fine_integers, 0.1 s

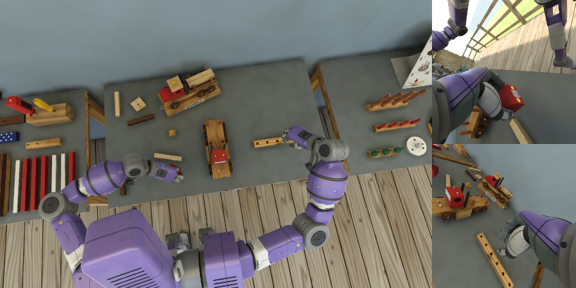R 445 -520 237, 0 0 -100, 88 48 0, 15, tips 15 32 125, 24 62 126, 6 61 125, -10 41 66. L 421 -25 103, 27 -20 -94, 58 81 0, 47, tips 15 -14 124, 24 -76 125, 6 -76 125, -10 -42 56. Base. Camera 248 -195 1181, 24 -3 -97, -15 -99 0
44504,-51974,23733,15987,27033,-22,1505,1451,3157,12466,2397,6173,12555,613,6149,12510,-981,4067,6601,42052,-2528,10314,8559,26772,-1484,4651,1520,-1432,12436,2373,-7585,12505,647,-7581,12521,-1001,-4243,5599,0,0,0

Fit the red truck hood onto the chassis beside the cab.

44509,-51979,23743,15987,27032,-8,1562,1455,3161,12468,2399,6169,12557,611,6159,12516,-982,4067,6611,40731,-8292,11432,6246,27233,-1183,3190,1648,-3777,12018,2260,-6509,12316,603,-6342,12198,-998,-4207,5648,13,-6,-1
